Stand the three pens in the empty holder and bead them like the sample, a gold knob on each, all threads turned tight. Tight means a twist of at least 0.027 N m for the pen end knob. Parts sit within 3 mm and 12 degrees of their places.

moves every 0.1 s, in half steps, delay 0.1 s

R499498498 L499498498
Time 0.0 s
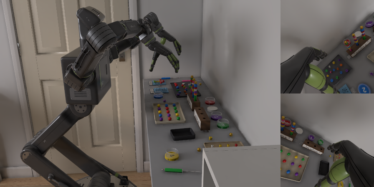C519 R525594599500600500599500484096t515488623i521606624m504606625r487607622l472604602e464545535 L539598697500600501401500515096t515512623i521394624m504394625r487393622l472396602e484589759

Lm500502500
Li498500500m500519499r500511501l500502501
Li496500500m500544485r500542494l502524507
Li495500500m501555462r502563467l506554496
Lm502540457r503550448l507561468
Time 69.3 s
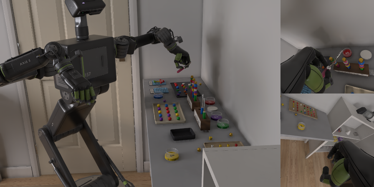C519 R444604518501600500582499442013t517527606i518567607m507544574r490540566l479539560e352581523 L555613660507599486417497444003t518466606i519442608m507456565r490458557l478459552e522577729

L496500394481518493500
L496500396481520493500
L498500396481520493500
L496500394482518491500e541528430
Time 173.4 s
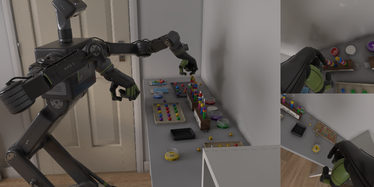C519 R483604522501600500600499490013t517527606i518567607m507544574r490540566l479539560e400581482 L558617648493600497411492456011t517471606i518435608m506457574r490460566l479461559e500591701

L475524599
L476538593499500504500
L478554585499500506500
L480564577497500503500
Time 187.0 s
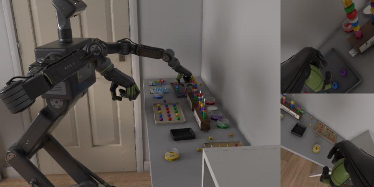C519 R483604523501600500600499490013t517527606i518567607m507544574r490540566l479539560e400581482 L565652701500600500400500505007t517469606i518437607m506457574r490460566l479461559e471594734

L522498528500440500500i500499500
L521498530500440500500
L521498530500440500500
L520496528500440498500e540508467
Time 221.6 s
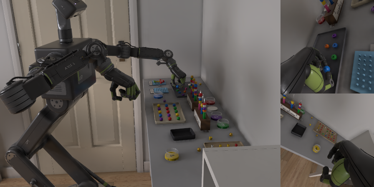C519 R483604523501600500600499490013t517527606i518567607m507544574r490540566l479539560e400581482 L556661725500600500433500575008t518469606i518438608m507456570r490460563l479461557e469599733

L501428480e495466511
L502424459
L504428435
L508434420
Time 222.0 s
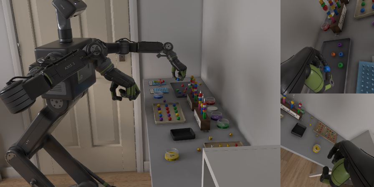C519 R483604523500600500600500490013t517527606i518567607m507544574r490540566l479539560e400581482 L556647721500600500433500575008t518469606i518438608m507456570r490460563l479461557e468593736

L510440414
L509440409498502500500
L508442411
L508440411
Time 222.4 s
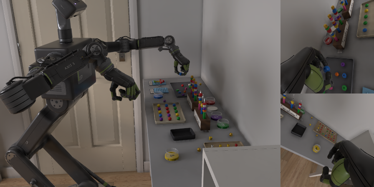C519 R483604523501600500600499490013t517527606i518567607m507544574r490540566l479539560e400581482 L558633703500600500434500575008t518469606i518438608m507456570r490460563l479461557e470591734

L508440413
L508440413
L508440411
L508442413
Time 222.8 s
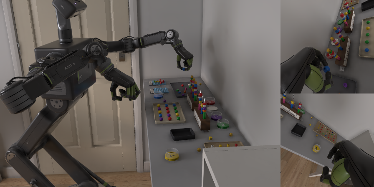C519 R483604523501600500600499490013t517527606i518567607m507544574r490540566l479539560e400581482 L560620683501600500434500575008t518469606i518438608m507456570r490460563l479461557e478591729

L507446415e542482463
L507452425e536482466
L503464441
L502478451498500500500
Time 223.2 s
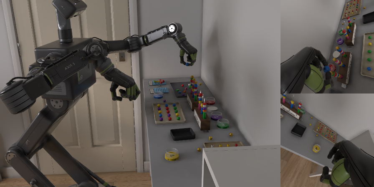C519 R483604523500600500600500490013t517527606i518567607m507544574r490540566l479539560e400581482 L562609665501600500434500575008t518469606i518438608m507456570r490460563l479461557e487588721

L504492452
L506502444
L506510427
L508516411500500498500
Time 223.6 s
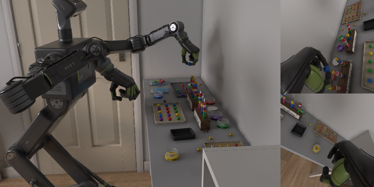C519 R483604523501600500600499490013t517527606i518567607m507544574r490540566l479539560e400581482 L563606653501600500434501575008t518469606i518438608m507456570r490460563l479461557e493588714

L508518403
L509518399
L509520399
L509520401e531500429
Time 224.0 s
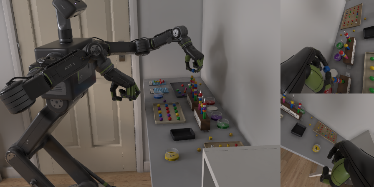C519 R483604523501600500600500490013t517527606i518567607m507544574r490540566l479539560e400581482 L565610632501600500434501575008t518469606i518438608m507456570r490460563l479461557e500590702

L509520401e527496426
L509518399
L509518401
L508520403
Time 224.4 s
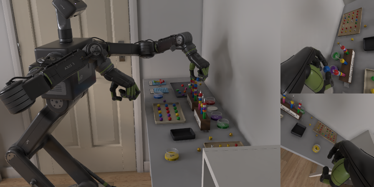C519 R483604522501600500600499490013t517527606i518567607m507544574r490540566l479539560e400581482 L567615609501600500434501575008t518469606i518438608m507456570r490460563l479461557e506589685

L507518409
L505514423
L506510446499500498500
L503506466
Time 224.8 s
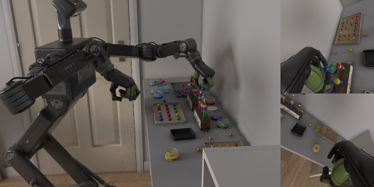C519 R483604522501600500600500490013t517527606i518567607m507544574r490540566l479539560e400581482 L569620589501600500434501575008t518469606i518438608m507456570r490460563l479461557e508590666

L502500486
hold
hold
hold
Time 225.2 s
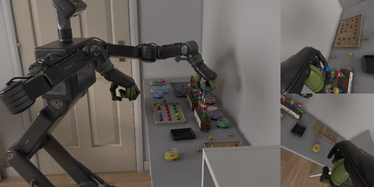C519 R483604522501600500600499490013t517527606i518567607m507544574r490540566l479539560e400581482 L570621584502600500434501575008t518469606i518438608m507456570r490460563l479461557e508589661

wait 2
L497500503
L497500505
L499498506
hold
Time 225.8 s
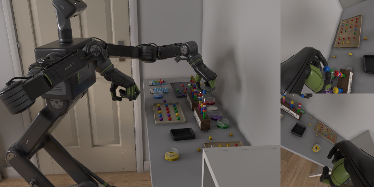C519 R483604522501600500600499490013t517527606i518567607m507544574r490540566l479539560e400581482 L569621584502600500434502575008t518469606i518438608m507456570r490460563l479461557e508590662

hold
hold
L495506503
L492514506
L494518507
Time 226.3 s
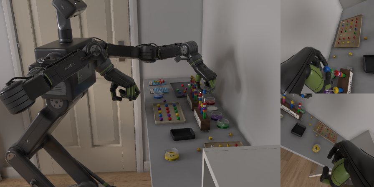C519 R483604522501600500600499490013t517527606i518567607m507544574r490540566l479539560e400581482 L569621584502600500434502575008t518469606i518438608m507456570r490460563l479461557e508590662

L497514503
L500510502
L500508502
L502508500
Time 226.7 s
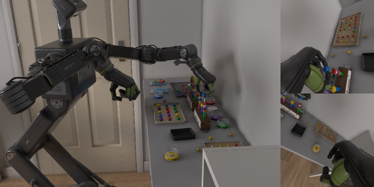C519 R483604522501600500600499490013t517527606i518567607m507544574r490540566l479539560e400581482 L569625585502600500434502575008t518469606i518438608m507456570r490460563l479461557e508592663

L504506501
L501504502
L499506504
L499512504
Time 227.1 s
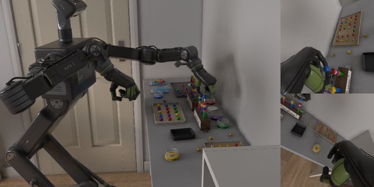C519 R483604522501600500600499490013t517527606i518567607m507544574r490540566l479539560e400581482 L570627584502600500434502575008t518469606i518438608m507456570r490460563l479461557e507593663

L498518501
L498518501
L498516501
L497508503
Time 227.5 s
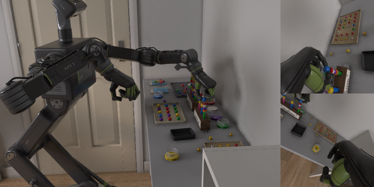C519 R483604522501600500600499490013t517527606i518567607m507544574r490540566l479539560e400581482 L570631584502600500434502575008t518469606i518438608m507456570r490460563l479461557e507595663

L497502503
hold
hold
Li500501500
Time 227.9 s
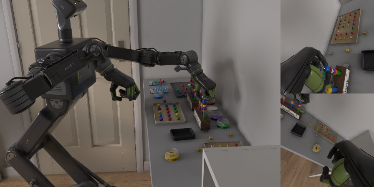C519 R483604522501600500600499490013t517527606i518567607m507544574r490540566l479539560e400581482 L570632584502600500434502575008t518469606i518438608m507456570r490460563l479461557e507596663

Li500501500
Lt500502500i500498500
Lt500504501i500497500
hold
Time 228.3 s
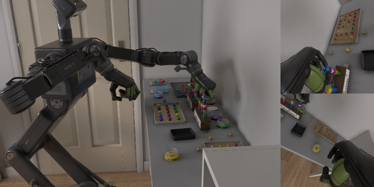C519 R483604522501600500600499490013t517527606i518567607m507544574r490540566l479539560e400581482 L570632584502600500434502575009t518470606i518437608m507456570r490460563l479461557e507596663

Lt500501500i500498500
L500488502m500500502r500500502l500500501
L497472503m500500503l500500502e504482499
L497452505r500500502e505470503
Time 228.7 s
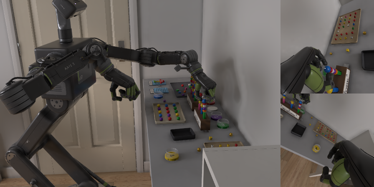C519 R483604522501600500600499490013t517527606i518567607m507544574r490540566l479539560e400581482 L570631584502600500434502575012t518472607i518434608m507456571r490460564l479461557e507596663

L497434514500496500500m500500502
L493438529500490500500t500499500i500501500r500500501l500500501
L491460551500480500500
L489482576500470500500
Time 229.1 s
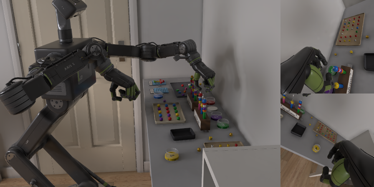C519 R483604522501600500600499490013t517527606i518567607m507544574r490540566l479539560e400581482 L569619589502600500429502571012t518472607i518435608m507456574r490460566l478461559e508589666

L486492595500462502500
L485498608500458502500
L484498610500456502500
L482500609501454502500e478496577
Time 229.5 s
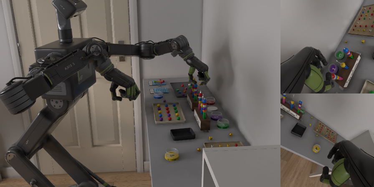C519 R483604523501600500600499490013t517527606i518567607m507544574r490540566l479539560e400581482 L566618610502600500412502547011t518471607i518435608m507456574r490460566l478461559e506590683

L483498607501456502500
L484498610500456500500
L484498610500454500500
L484498610501456502500
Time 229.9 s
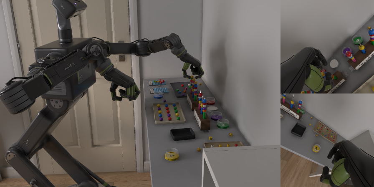C519 R483604522501600500600499490013t517527606i518567607m507544574r490540566l479539560e400581482 L563618634502600500401502514011t518471607i518435608m507456574r490460566l478461559e501590700

L484498610501456502500
L484498610500454502500
L484500610500454502500
L484504610501456502500e466490545
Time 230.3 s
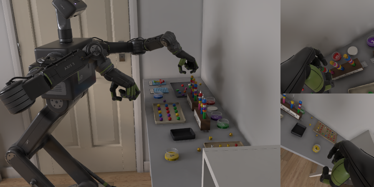C519 R483604523501600500600499490013t517527606i518567607m507544574r490540566l479539560e400581482 L560618658501600500402501479011t518471607i518435608m507456574r490460566l478461559e493590713

L485510608502454500500
L483522605500452500500
L484536601500452500500
L486550594500452500500
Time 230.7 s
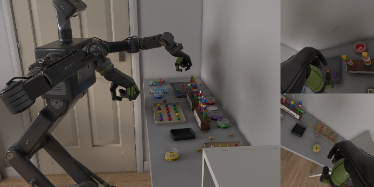C519 R483604523501600500600499490013t517527606i518567607m507544574r490540566l479539560e400581482 L557622682500600500416500445011t518471607i518435608m507456574r490460566l478461559e485590723

L486562585500454500500
L485572581502454500500
L486576577502454500500
L488572571500458500500
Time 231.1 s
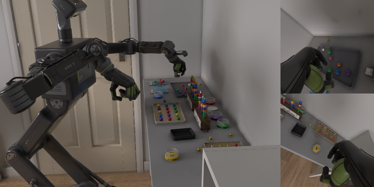C519 R483604523501600500600499490013t517527606i518567607m507544574r490540566l479539560e400581482 L555637701500600500441500419011t518471607i518435608m507456574r490460566l478461559e479593728

L489566565500462500500e493508504
L490554553500468500500
L492536537500476500500
L495520521500486500500
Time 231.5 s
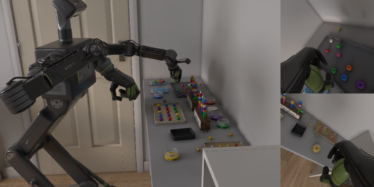C519 R483604523501600500600499490013t517527606i518567607m507544574r490540566l479539560e400581482 L553651714500600500465500407011t518471607i518435608m507456574r490460566l478461559e477595729

hold
hold
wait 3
L499496498
L499496496
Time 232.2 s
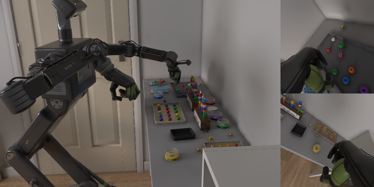C519 R483604523501600500600499490013t517527606i518567607m507544574r490540566l479539560e400581482 L553652716500600500468500405011t518471607i518435608m507456574r490460566l478461559e477596729

hold
L498498500
hold
L498500501
L500514502
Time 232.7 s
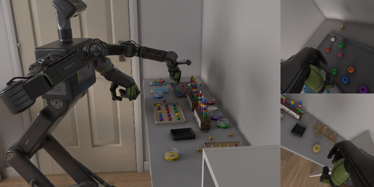C519 R483604523501600500600499490013t517527606i518567607m507544574r490540566l479539560e400581482 L553652715500600500468500405011t518471607i518435608m507456574r490460566l478461559e477596728

L501528502
L501538502
L500540502
L498532501
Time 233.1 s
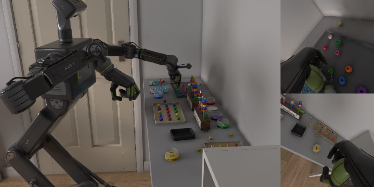C519 R483604523501600500600499490013t517527606i518567607m507544574r490540566l479539560e400581482 L554659716500600500468500405011t518471607i518435608m507456574r490460566l478461559e478598728

L498518500
L498508500
hold
hold
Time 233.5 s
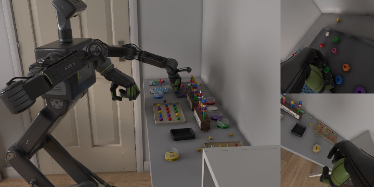C519 R483604523501600500600499490013t517527606i518567607m507544574r490540566l479539560e400581482 L554664716500600500468500405011t518471607i518435608m507456574r490460566l478461559e478600727

Lt500496500i500505500
hold
Lt500496500i500505500
Lt500501499i500501499
Lm500500499r500500499l501500499
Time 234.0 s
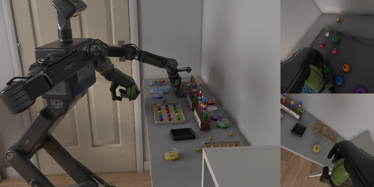C519 R483604523501600500600499490013t517527606i518567607m507544574r490540566l479539560e400581482 L554664716500600500468500405006t518468607i518439608m507456574r490460566l478461559e478600727

Lm500500498r500500498
Lt500499500i500501500l500500498
Ll500500499
hold
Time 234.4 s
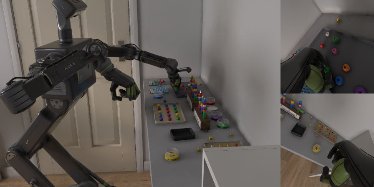C519 R483604523501600500600499490013t517527606i518567607m507544574r490540566l479539560e400581482 L554664716500600500468500405007t518470606i518439608m507456572r490460564l479461558e478600727

L498496500i500502500
L498486500m500500499
L498472500
L500454500t500499499i500502499
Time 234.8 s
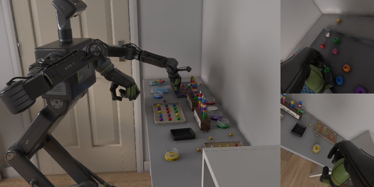C519 R483604523501600500600499490013t517527606i518567607m507544574r490540566l479539560e400581482 L554662716500600500468500405006t518469607i518440608m507456571r490460564l479461558e478600727

L501438496t500498499
L502424478500504500500
L505420456500510502500
L511424433500514502500
